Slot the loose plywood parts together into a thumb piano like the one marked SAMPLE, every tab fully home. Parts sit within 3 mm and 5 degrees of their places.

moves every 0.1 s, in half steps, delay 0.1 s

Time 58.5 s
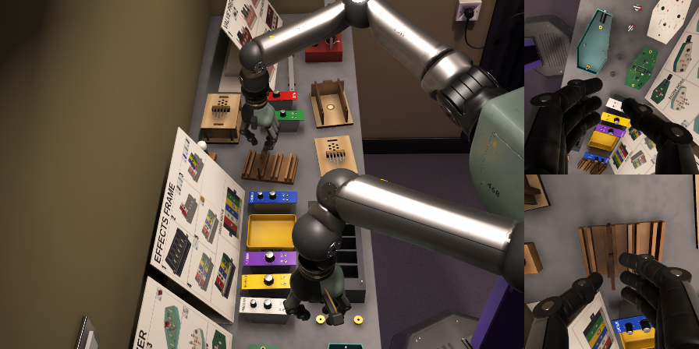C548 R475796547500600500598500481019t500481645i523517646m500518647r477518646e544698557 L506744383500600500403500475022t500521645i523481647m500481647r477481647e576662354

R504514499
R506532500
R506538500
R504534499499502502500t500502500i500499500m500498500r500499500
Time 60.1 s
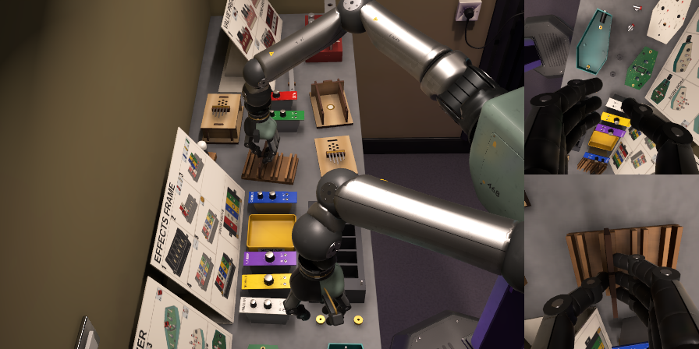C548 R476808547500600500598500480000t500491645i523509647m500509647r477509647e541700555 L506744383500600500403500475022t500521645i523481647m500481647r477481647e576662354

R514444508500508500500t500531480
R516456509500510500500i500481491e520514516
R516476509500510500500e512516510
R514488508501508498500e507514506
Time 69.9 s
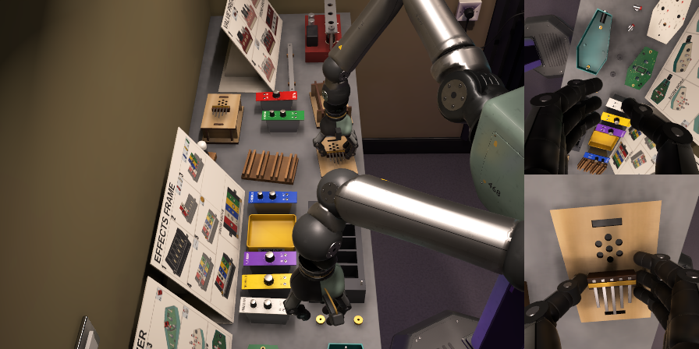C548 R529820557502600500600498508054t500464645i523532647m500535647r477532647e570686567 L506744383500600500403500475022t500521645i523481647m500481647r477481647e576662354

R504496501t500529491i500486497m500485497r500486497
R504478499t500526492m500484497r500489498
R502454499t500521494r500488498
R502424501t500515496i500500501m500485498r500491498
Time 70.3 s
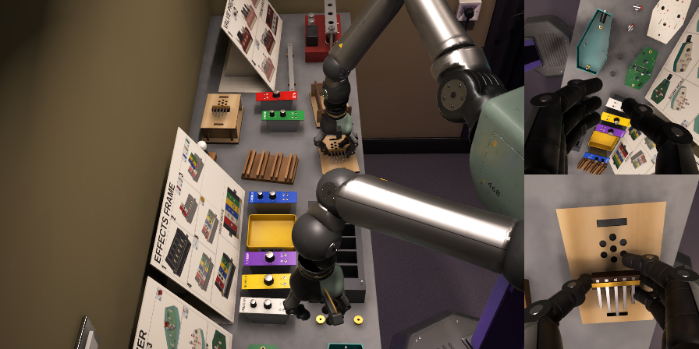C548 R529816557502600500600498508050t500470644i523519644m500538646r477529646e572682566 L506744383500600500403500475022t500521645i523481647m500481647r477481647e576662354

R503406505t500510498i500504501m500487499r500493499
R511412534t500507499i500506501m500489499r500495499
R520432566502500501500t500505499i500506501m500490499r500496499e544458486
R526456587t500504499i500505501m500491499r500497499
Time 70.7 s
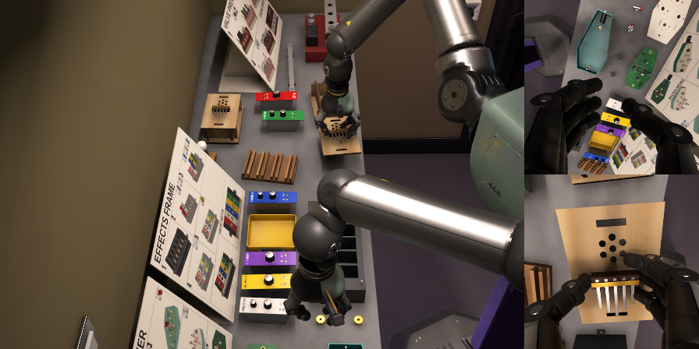C548 R531800562501600501600498508051t500469645i523523645m500537647r477529646e579672564 L506744383500600500403500475022t500521645i523481647m500481647r477481647e576662354

R527474598
R528486602502498499500t500507499i500501500m500489499
R528490602t500509499i500499500m500488499r500496500
R529492600504498501500t500511498i500498500
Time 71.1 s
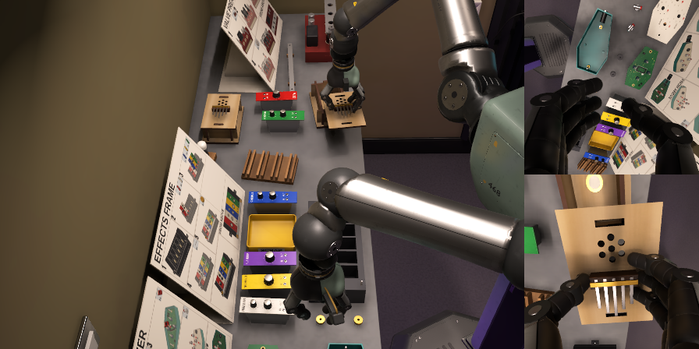C548 R537795586502600502600498508051t500467645i523526646m500536647r477529646e585668562 L506744384500600500403500475022t500521645i523481647m500481647r477481647e576662354

R531494601
R531494599t500510498m500490499r500496499
R528494596504500501500t500508498i500501500m500491499
R522494580t500507499m500492499r500497499
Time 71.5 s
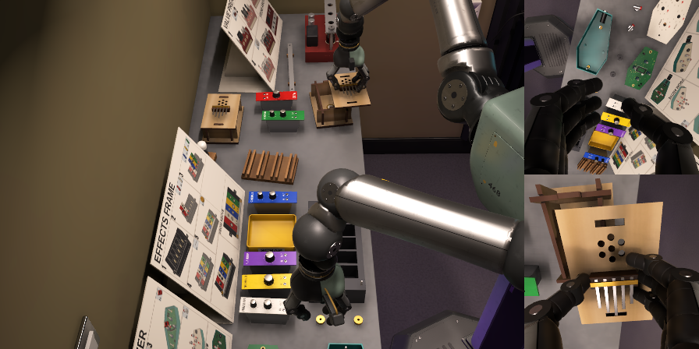C548 R542794606501600503600499509051t500467645i523525646m500536647r477529647e584670563 L506744383500600500403500475022t500521645i523481647m500481647r477481647e576662354

R517496555t500506499i500502500r500498499
R512496529
Rm500491499
Rm500490498
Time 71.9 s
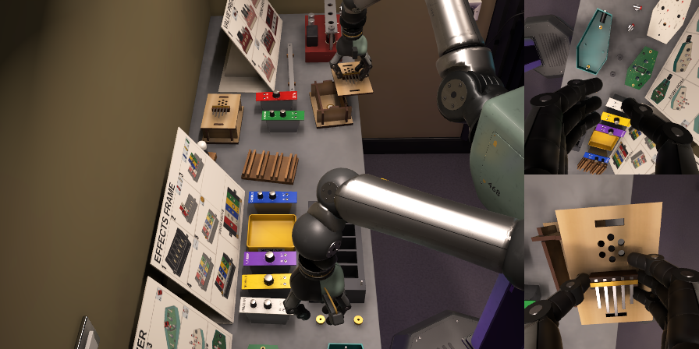C548 R544794616501600504600499509052t500467645i523526646m500536647r477529646e583673564 L506744383500600500403500475022t500521645i523481647m500481647r477481647e576662354

Rt500508498r500497499
R499498498i500499500
R479502492m500490499
R459506484502498501500t500509498r500496500e479518506
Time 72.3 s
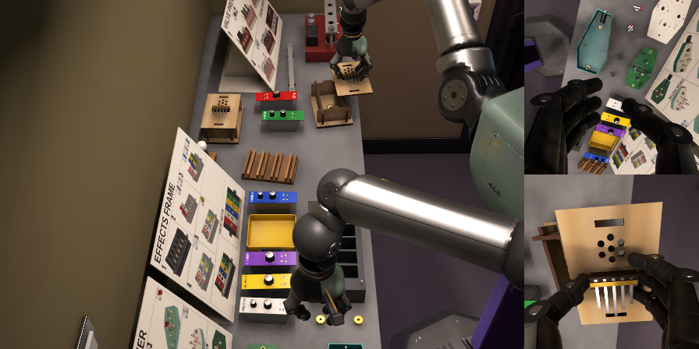C548 R543795615501600504600499509051t500467645i523526646m500536647r477529646e582673564 L506744383500600500403500475022t500521645i523481647m500481647r477481647e576662354

R442512477
R436516475502498501500
R454524480
R472526488502500501500
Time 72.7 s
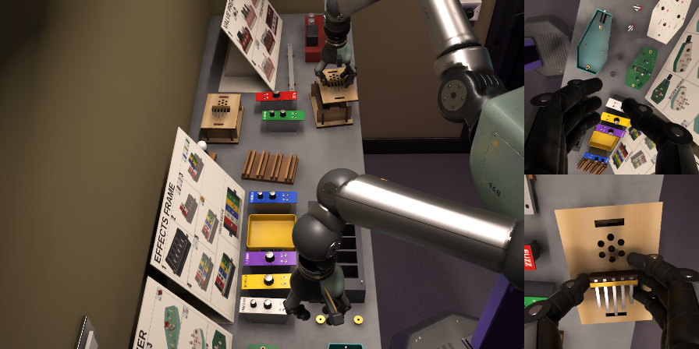C548 R531798611501600505599499511051t500467645i523526646m500536647r477529647e577676565 L506744383500600500403500475022t500521645i523481647m500481647r477481647e576662354

R489516495
Rt500508499r500497499
hold
R503496497499500502500t500507499
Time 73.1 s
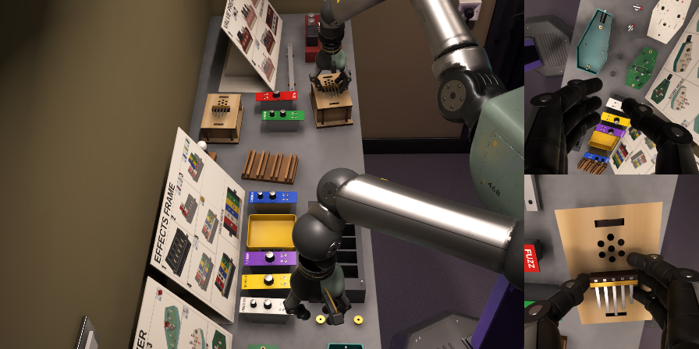C548 R529801610501600506599499510051t500467645i523526646m500536647r477529646e574680566 L506744383500600500403500475022t500521645i523481647m500481647r477481647e576662354

Ri500501500m500491499
Rr500498499
hold
R504500499
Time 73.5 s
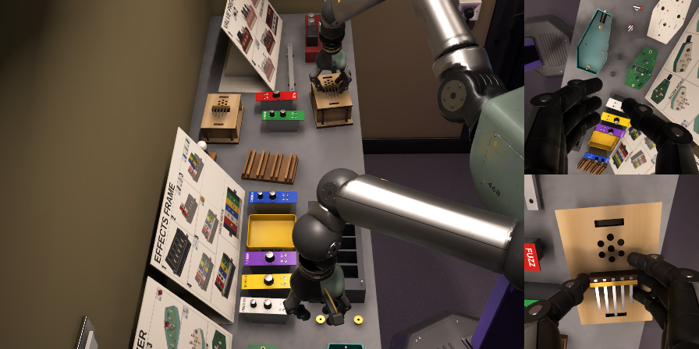C548 R528801610500600506599499510052t500467645i523526646m500536647r477529646e575679566 L506744383500600500403500475022t500521645i523481647m500481647r477481647e576662354

R504504499t500508498
R502506499t500509498i500499500r500497499
R502506499m500490498
R502506499
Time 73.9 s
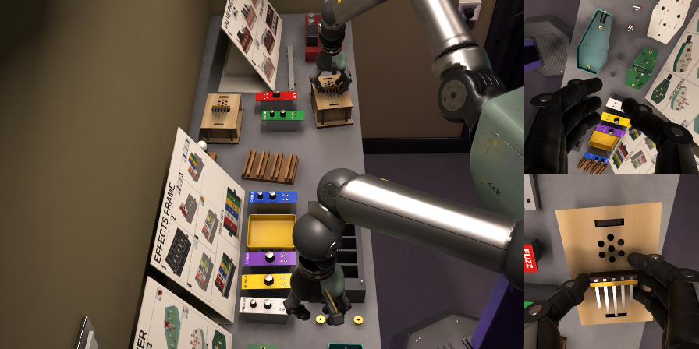C548 R529803610500600506599499510051t500467645i523526646m500536647r477529646e574680566 L506744383500600500403500475022t500521645i523481647m500481647r477481647e576662354

R502508499
R502510499500500500500
R504510501
hold
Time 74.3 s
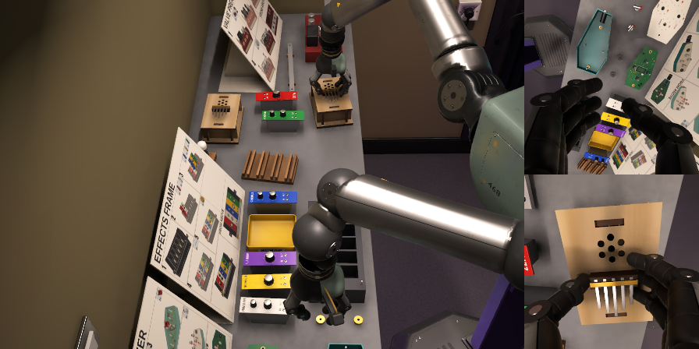C548 R528805610500600506599499510051t500467645i523526646m500536647r477529646e573682566 L506744383500600500403500475022t500521645i523481647m500481647r477481647e576662354

hold
R502502499m500490499
Rt500509498r500496500
Rt500507499m500492499r500497500
R502500499t500502500m500497500r500499500
R502498499t500499500m500501500r500501500
Ri500501500
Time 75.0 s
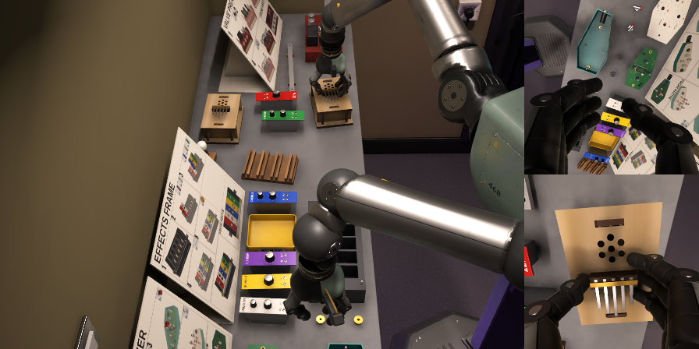C548 R528805610500600506599499510053t500466645i523526646m500537647r477529646e573682566 L506744383500600500403500475022t500521645i523481647m500481647r477481647e576662354

Rt500499500i500502500r500501500
Rt500499500m500501500r500502500
Rt500497500i500504500m500503500r500504500
Rt500492500i500509500m500507500r500510500
R504496499t500488500i500514501m500508500r500512501
R502486499t500488500
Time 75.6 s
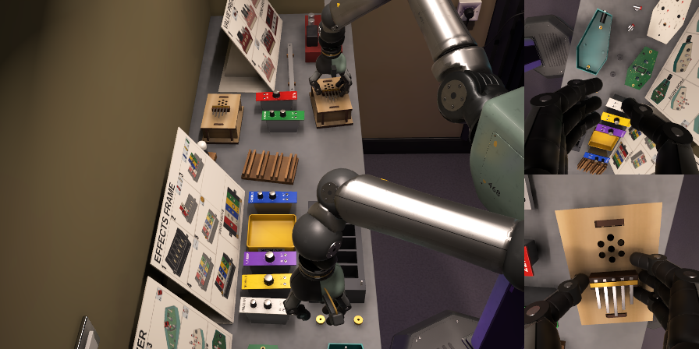C548 R528805610500600506599499510063t500461645i523533646m500542647r477536646e573682566 L506744383500600500403500475022t500521645i523481647m500481647r477481647e576662354

R502470499t500494500m500502500
R502448499t500499500i500503500m500499500
R504430499t500502500m500498500
R513414498m500497500
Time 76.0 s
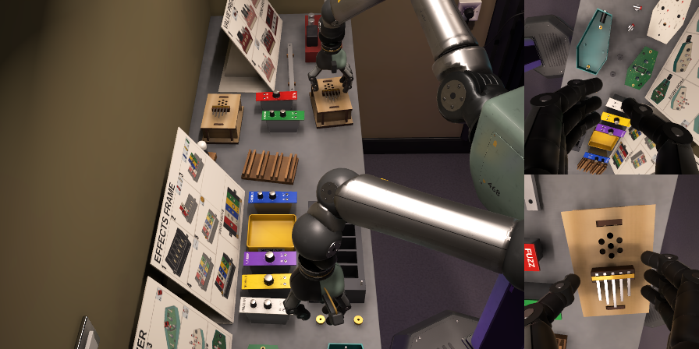C548 R528799610500600506599499510074t500454645i523541647m500545647r477543647e575678565 L506744383500600500403500475022t500521645i523481647m500481647r477481647e576662354

R521410498e530450482
R544420498
R563440498
R563464498498500499500
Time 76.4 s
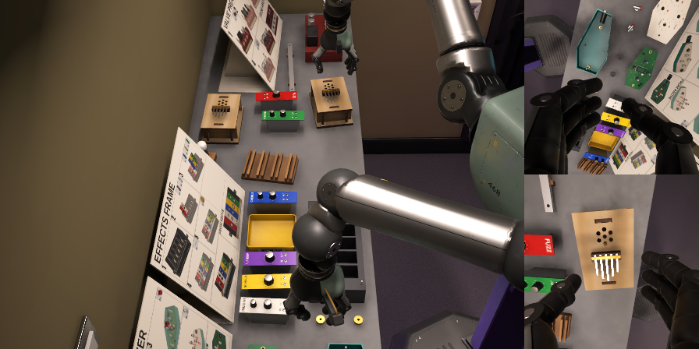C548 R535780610500600506599499510070t500455645i523542647m500543647r477543647e585664560 L506744383500600500403500475022t500521645i523481647m500481647r477481647e576662354

R549484498
R528496498
hold
hold
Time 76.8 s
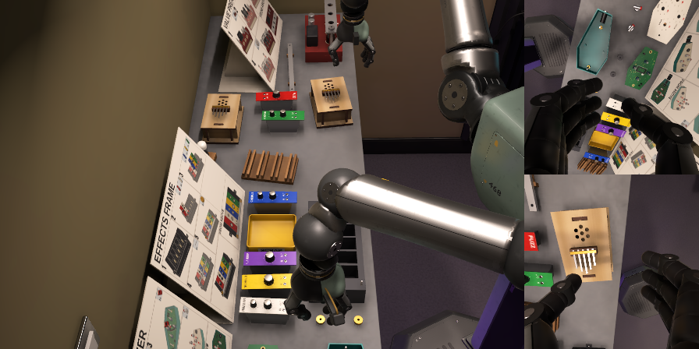C548 R544777610500600506599499510070t500455645i523542647m500543647r477543647e589661558 L506744383500600500403500475022t500521645i523481647m500481647r477481647e576662354

hold
hold
hold
hold
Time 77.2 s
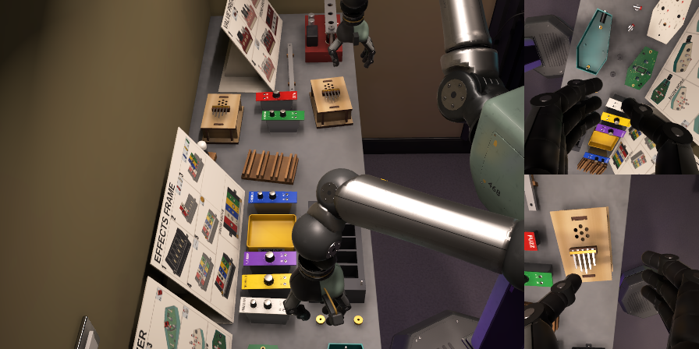C548 R543777610500600505599499510070t500455645i523542647m500543647r477543647e589661558 L506744383500600500403500475022t500521645i523481647m500481647r477481647e576662354

hold
hold
hold
hold
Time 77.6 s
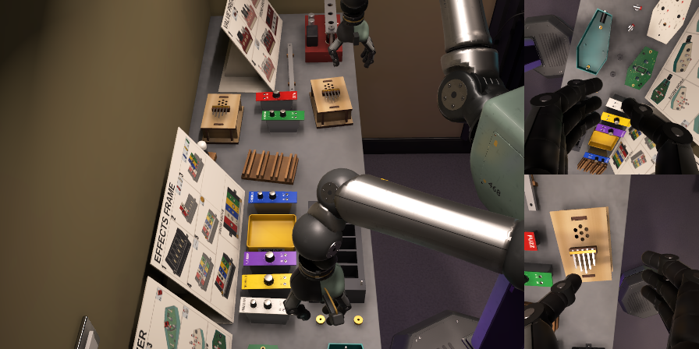C548 R543777610500600505599499510070t500455645i523542647m500543647r477543647e589661558 L506744383500600500403500475022t500521645i523481647m500481647r477481647e576662354

hold
hold
hold
hold
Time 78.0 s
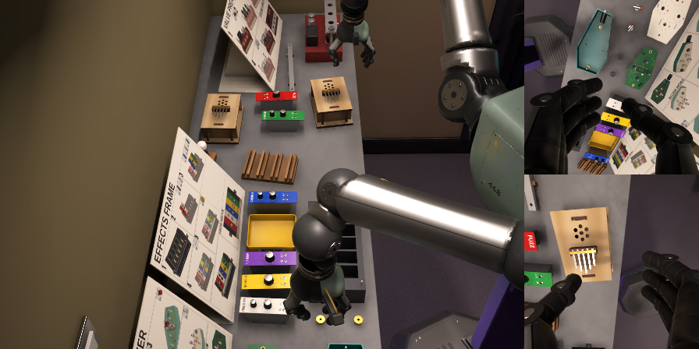C548 R543777610500600505599499510070t500455645i523542647m500543647r477543647e589661558 L506744383500600500403500475022t500521645i523481647m500481647r477481647e576662354

done
